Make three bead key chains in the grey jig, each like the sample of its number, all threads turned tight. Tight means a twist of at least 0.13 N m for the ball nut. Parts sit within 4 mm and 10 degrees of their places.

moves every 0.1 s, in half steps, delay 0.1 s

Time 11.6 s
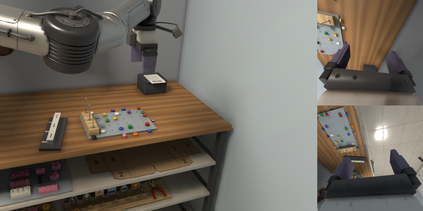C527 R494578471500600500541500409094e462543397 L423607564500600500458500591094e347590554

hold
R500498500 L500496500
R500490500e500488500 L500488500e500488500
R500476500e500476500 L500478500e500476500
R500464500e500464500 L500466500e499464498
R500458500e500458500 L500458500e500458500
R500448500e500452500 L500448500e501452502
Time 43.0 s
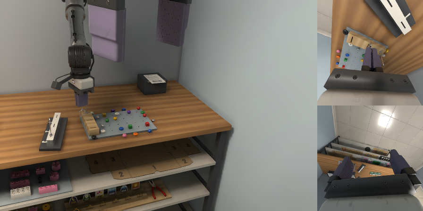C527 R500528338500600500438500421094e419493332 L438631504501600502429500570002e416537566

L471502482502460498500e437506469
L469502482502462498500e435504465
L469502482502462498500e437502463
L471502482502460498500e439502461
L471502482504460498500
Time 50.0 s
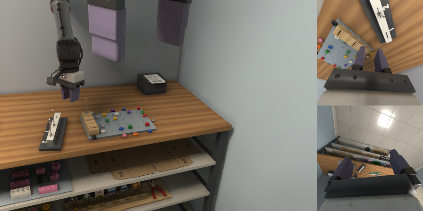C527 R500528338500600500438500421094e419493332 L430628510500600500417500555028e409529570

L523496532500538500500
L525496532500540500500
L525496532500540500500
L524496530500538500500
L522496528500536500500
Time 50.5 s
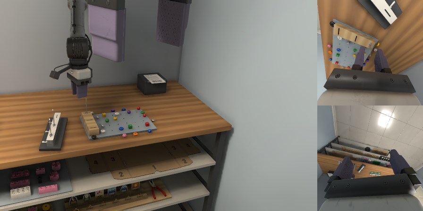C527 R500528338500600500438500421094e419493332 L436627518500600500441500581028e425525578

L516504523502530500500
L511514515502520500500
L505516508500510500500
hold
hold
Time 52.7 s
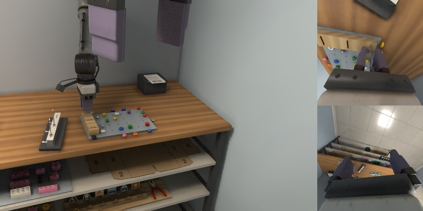C527 R500528338500600500438500421094e419493332 L440643522500600500458500591013e432533572

hold
hold
hold
hold
L498494500
L498468500500502500500
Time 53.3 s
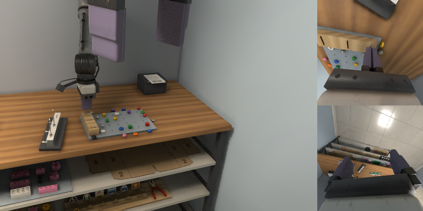C527 R500528338500600500438500421094e419493332 L440643522500600500458500591002e432533572

L498440500500504500500
L492438497500516500500
L485454493500528498500
L481478489500536498500e523490508
L481494491500538498500
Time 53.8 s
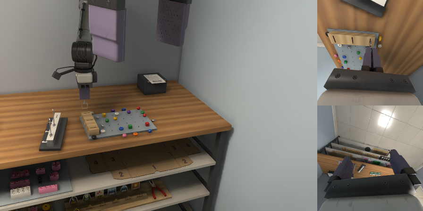C527 R500528338500600500438500421094e419493332 L437631521501600500474500597002e434526578

L483502491500540498500
L481502491500540498500
L481502491500538498500
L481502491500538498500
L481502491500538498500
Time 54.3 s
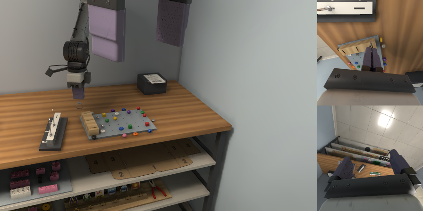C527 R500528338500600500438500421094e419493332 L433631519503600500509500600002e438528577

L481502491500538500500
L481502491500538500500
L481500491500540498500
L479500492500538498500e516510495
L481502491500538498500
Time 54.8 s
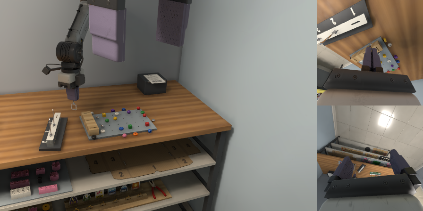C527 R500528338500600500438500421094e419493332 L427632517504600499543500590002e441530575

L483502489498538498500
L481502491498538500500
L481502491498538500500
L481502491500538498500
L481502489500538498500
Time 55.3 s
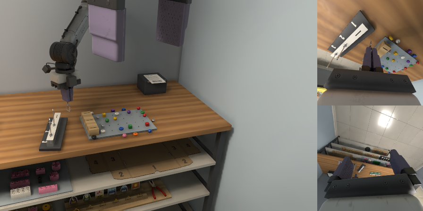C527 R500528338500600500438500421094e419493332 L423632514504600496571500571002e443532573

L479502490498538498500
L481502491498540500500
L481500491498540500500
L481500491498538500500
L481502491498538498500
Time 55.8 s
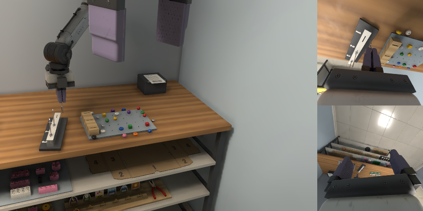C527 R500528338500600500438500421094e419493332 L418632512503600493591500542002e446535571

L481502491500536498500
L483502491500532500500e513512487
L487508493498524500500e513512487
L494516496498516500500e505510490
Le500506494
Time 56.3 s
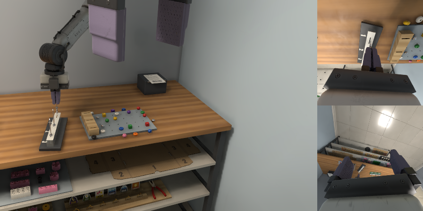C527 R500528338500600500438500421094e419493332 L414634510502600491598500518002e448538568

hold
L500500500
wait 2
L500504500
L500506500
L502506498
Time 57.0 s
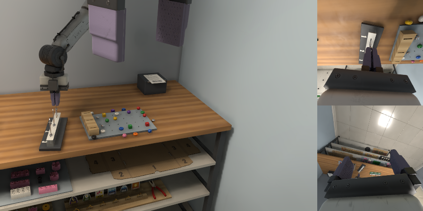C527 R500528338500600500438500421094e419493332 L414635510502600491598500517002e447538568

L502504498
L502504500
L500504500500502500500
L498504500
hold
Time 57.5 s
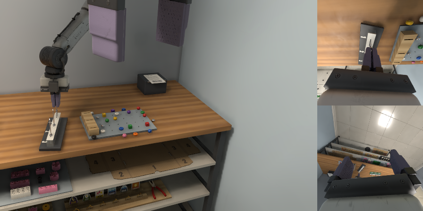C527 R500528338500600500438500421094e419493332 L414636510502600491599500517002e447539567

hold
L498504502
L498504504
L498502504
L498502502506500502500
L500504498512500503500
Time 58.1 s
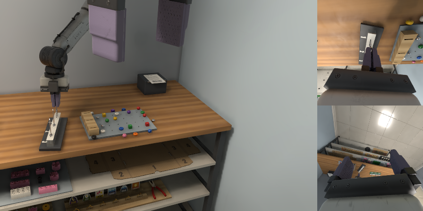C527 R500528338500600500438500421094e419493332 L414636510502600492599500517002e447539567

L500504494514500503500
L502502494510500501500
L500500498506500502500
hold
hold
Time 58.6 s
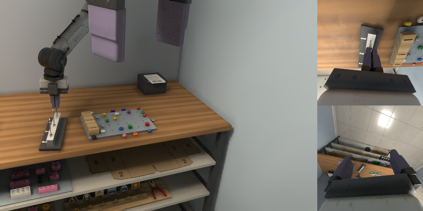C527 R500528338500600500438500421094e419493332 L414637509500600500599500517002e447541565

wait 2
L500502500
L500506500
L500508500
L500508500
L502508500
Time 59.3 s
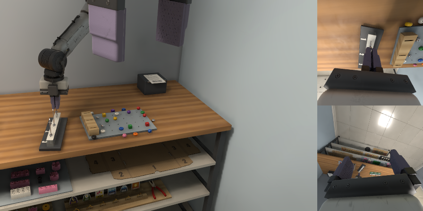C527 R500528338500600500438500421094e419493332 L414638509500600500599500517002e447541564

L502510500
L500510500
L500510500
L500510500
L500512500
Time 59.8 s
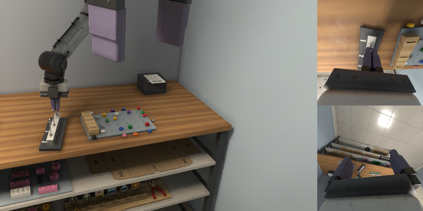C527 R500528338500600500438500421094e419493332 L414641509500600500599500517002e447542563

L500510500
L500508500
hold
hold
hold
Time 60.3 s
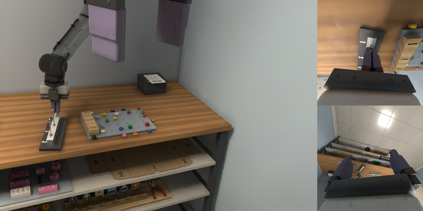C527 R500528338500600500438500421094e419493332 L414642509500600500599500517002e446543563

L500500500500500498526
hold
hold
hold
hold
hold
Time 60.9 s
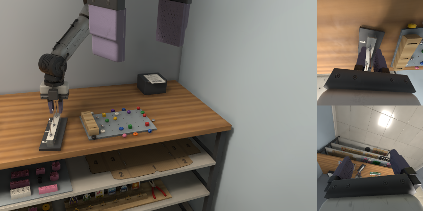C527 R500528338500600500438500421094e419493332 L414642509501600500599499517028e446543563

hold
hold
L500486500
L500460500
L510438501502498502500
L526426504508494501500
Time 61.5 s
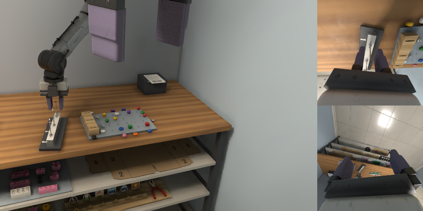C527 R500528338500600500438500421094e419493332 L415635509500600500598500517028e448540566

L548440504514488503500
L569470507522484504500
L585496509527482506500
L589506509527482508500e555504482
L583508510525482508500e553504480
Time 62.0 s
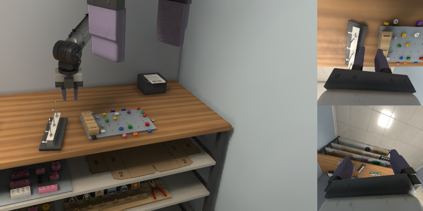C527 R500528338500600500438500421094e419493332 L432628511494598519595500530028e459537566

L575508508523482508500
L559506505519486509500
L544504505515490507500
L528502502508494503500
L514502501
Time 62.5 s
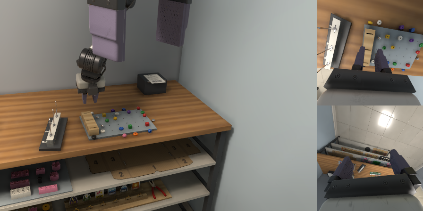C527 R500528338500600500438500421094e419493332 L446629512486594532591500541028e467538562

L502500502502500500500
hold
hold
L519506517496502498500
L541512537492504497500
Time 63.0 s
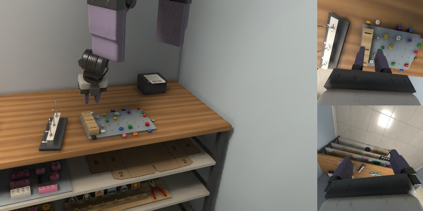C527 R500528338500600500438500421094e419493332 L448630513486594532591500540028e467537563

L561516557487506493500
L569518563483508493500
L571520565483508493500
L573520564483508493500
L571520565483508493500
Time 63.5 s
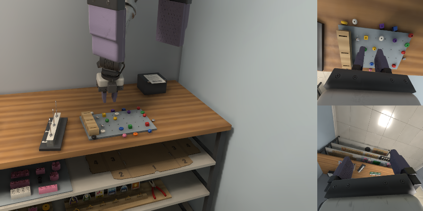C527 R500528338500600500438500421094e419493332 L465634529493598520594500535028e475525570

L573520564484508495500
L571520565484508495500
L571518563484508495500
L565518559486506495500
L558514552486506495500
